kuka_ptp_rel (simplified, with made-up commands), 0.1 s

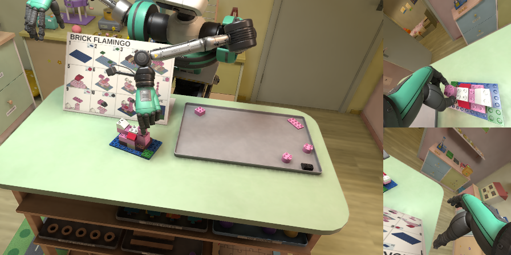R joints 18 115 30 102 108 -78 24, 497 -360 1105, 0 0 -100, 100 0 0, 96, tips 15 -12 123, 21 106 124, 4 106 125, -13 107 122, -28 104 102. L joints 135 14 -115 86 81 -79 99, 623 31 889, -1 1 -100, -88 -47 0, 16, tips 16 -24 124, 15 -65 125, 7 -45 63, -10 -42 56, -22 -42 51. Torso joints 123. Base. Camera 1286 357 1499, -75 -18 -63, -29 95 7

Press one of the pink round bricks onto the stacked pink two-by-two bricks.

R: PTP_REL {A1 -0.06, A2 0.04, A3 0.01, A4 -0.03, A5 0.02, A6 0.04, A7 0.00}
L: PTP_REL {A1 -0.23, A2 -0.02, A3 -0.10, A4 -0.01, A5 -0.19, A6 0.15, A7 0.13}
L: GRIP(0.9)
